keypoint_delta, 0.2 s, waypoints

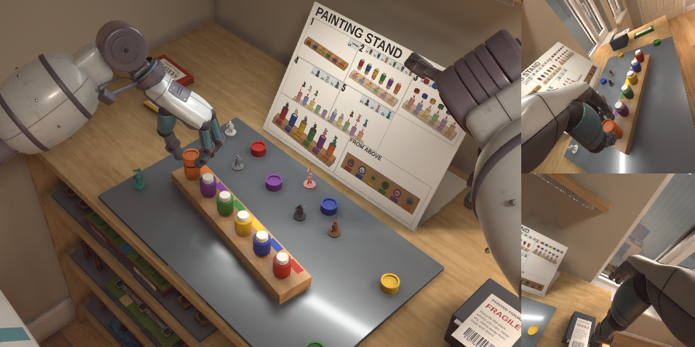R 324 596 621, 9 99 9, 82 -12 56, 119, tips 21 -14 152, 30 130 154, 6 130 155. L -135 897 976, -1 100 2, -98 -1 18, 22, tips 21 -36 153, 35 -78 154, 8 -79 154. Camera 997, 0 70 72, 100 0 0

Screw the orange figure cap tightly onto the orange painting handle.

R501500501500500500500501501t500500500i500500500 L500507503522500507481500486t503473491i497514495m500513495
